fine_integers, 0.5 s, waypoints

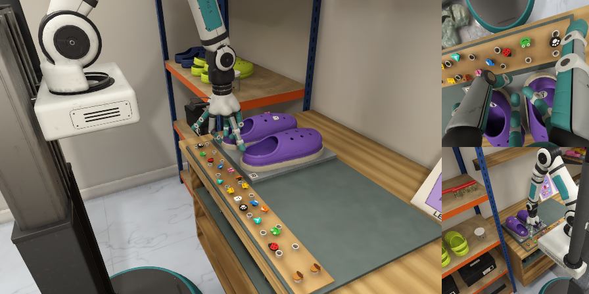R 430 22 94, 1 0 -100, 93 36 1, 28, tips 0 -22 147, 110 -35 132, 13 18 147, -13 18 146, -109 -35 133. Base. Camera 84 -767 541, 34 80 -49, 91 -41 -5
43019,2194,9418,17785,25821,33,2796,0,-2220,14675,10990,-3532,13198,1285,1775,14702,-1252,1787,14629,-10870,-3547,13295,0,0,0

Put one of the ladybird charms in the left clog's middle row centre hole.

37552,1465,5265,19215,24855,-31,2803,0,-2272,14655,11309,-3645,12860,1298,1779,14700,-1217,1747,14675,-11258,-3652,12905,-5,6,2
